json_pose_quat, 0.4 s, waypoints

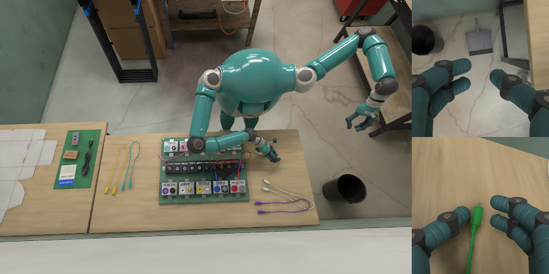R 382 141 859, 36 73 -58, 89 -9 45, 21, tips 0 -20 145, 12 19 147, -12 18 146. L 296 477 1063, 33 -1 -94, -17 -98 -5, 20, tips 0 19 146, 12 -18 147, -12 -18 147. Base. Camera 693 -267 1951, -38 0 -93, 2 100 -1
{"right": {"position": [0.382, 0.141, 0.859], "rotation": [0.121, -0.590, -0.664, -0.443], "gripper": 0.021, "thumb": [0.000, -0.020, 0.145], "index": [0.012, 0.019, 0.147], "middle": [-0.012, 0.018, 0.146]}, "left": {"position": [0.296, 0.477, 1.063], "rotation": [0.009, -0.982, 0.090, -0.168], "gripper": 0.020, "thumb": [0.000, 0.019, 0.146], "index": [0.012, -0.018, 0.147], "middle": [-0.012, -0.018, 0.147]}, "base": [0.000, 0.000, 0.000]}

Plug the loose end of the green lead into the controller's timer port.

{"right": {"position": [0.384, 0.141, 0.831], "rotation": [0.122, -0.594, -0.660, -0.443], "thumb": [0.000, -0.019, 0.145], "index": [0.012, 0.018, 0.147], "middle": [-0.012, 0.017, 0.147]}}
